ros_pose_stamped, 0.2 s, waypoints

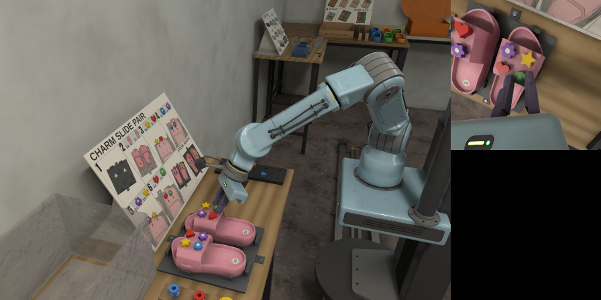R 512 459 87, 39 29 -87, 57 -82 -1, 20. Base. Camera 272 1150 673, 26 -82 -50, -95 -30 0
pose: {position: {x: 0.5116, y: 0.4586, z: 0.0866}, orientation: {x: -0.924, y: -0.288, z: -0.237, w: 0.081}}
gripper: {position: 0.0196}
base: {forward: 0.0000, left: 0.0000, turn_left: 0.000}

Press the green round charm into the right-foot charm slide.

pose: {position: {x: 0.5112, y: 0.4582, z: 0.0856}, orientation: {x: -0.925, y: -0.290, z: -0.234, w: 0.076}}
gripper: {position: 0.0002}
base: {forward: 0.0000, left: -0.0001, turn_left: 0.000}
